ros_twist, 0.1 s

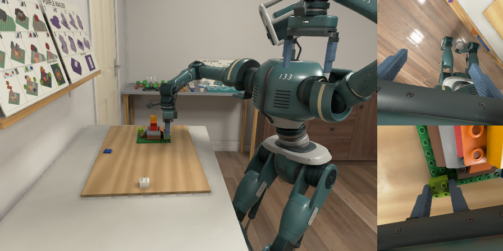R 329 -404 852, 1 1 -100, -48 -88 -1, 30. L 325 273 1236, 0 0 -100, 0 -100 0, 110. Base. Camera 1038 750 1310, -56 -78 -29, -82 58 3

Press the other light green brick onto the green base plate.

right_twist: {linear: {x: -0.001, y: -0.004, z: -0.031}, angular: {x: 0.00, y: 0.00, z: 0.00}}
right_gripper: {position: 0.017}
left_twist: {linear: {x: 0.000, y: 0.000, z: 0.000}, angular: {x: 0.00, y: 0.00, z: 0.00}}
left_gripper: {position: 0.110}
cmd_vel: {linear: {x: 0.000, y: 0.000}, angular: {z: 0.00}}
